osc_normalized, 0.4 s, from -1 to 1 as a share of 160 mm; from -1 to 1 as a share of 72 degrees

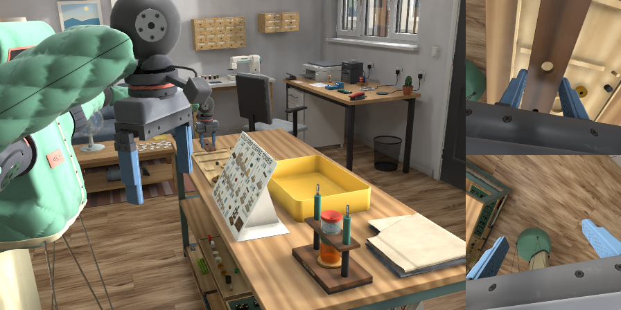R 587 -651 521, 0 0 -100, -43 -90 0, 110. L 516 859 102, 0 1 -100, 95 30 0, 47. Base. Camera 708 -1216 742, -3 95 -32, 100 2 -5

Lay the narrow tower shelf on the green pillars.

[0.002, -0.002, -0.001, 0.000, 0.000, 0.000, -1.00, 0.190, -0.436, 0.360, 0.000, 0.000, 0.000, 0.32, 0.000, 0.000, 0.000]
